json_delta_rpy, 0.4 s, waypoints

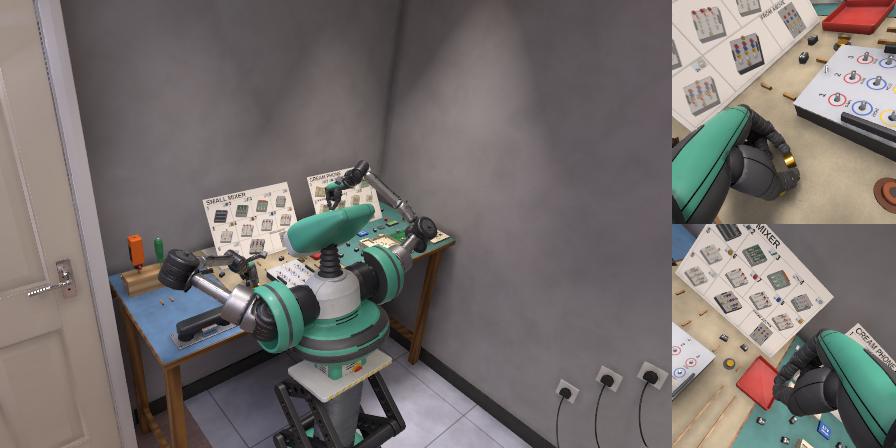R 470 -335 292, 2 1 -100, 98 17 2, 0, tips 15 41 123, 17 53 126, 7 44 68, -10 41 61, -22 41 55. L 509 -8 17, -17 -29 -94, -86 51 0, 9, tips 15 -30 124, 16 -64 126, 6 -43 74, -10 -40 66, -21 -39 60. Base. Camera -785 764 1065, 66 -60 -45, -63 -77 8

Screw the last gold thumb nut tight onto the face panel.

{"right": {"thumb": {"thumb_x": 0.9, "thumb_y": 2.5, "thumb_z": -0.9}, "index": {"index_x": 0.3, "index_y": -2.9, "index_z": -0.9}, "middle": {"middle_x": 0.0, "middle_y": 0.1, "middle_z": 0.0}, "ring": {"ring_x": -0.1, "ring_y": -0.2, "ring_z": 0.2}, "little": {"little_x": 0.4, "little_y": -0.1, "little_z": 0.2}}, "left": {"grip": 0.00, "thumb": {"thumb_x": 0.0, "thumb_y": -4.0, "thumb_z": 0.0}, "index": {"index_x": 0.0, "index_y": 5.6, "index_z": 0.0}, "middle": {"middle_x": -0.1, "middle_y": -0.1, "middle_z": 0.2}, "ring": {"ring_x": 0.0, "ring_y": 0.0, "ring_z": -0.5}, "little": {"little_x": 0.3, "little_y": 0.1, "little_z": 0.1}}}
